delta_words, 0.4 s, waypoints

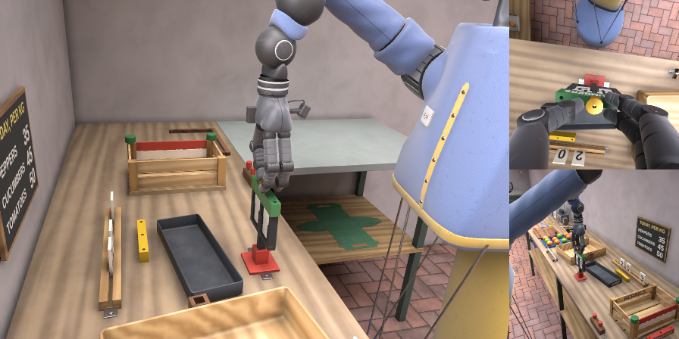R 46 347 815, 0 100 0, 34 0 -94, 34, tips 0 -29 176, 15 27 178, -15 27 178. Base. Camera 560, 2 38 93, 100 -6 0

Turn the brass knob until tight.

R left 1 up 1 near 1 ccw 45 open 1t500500500i500499500m500500500 B500500500
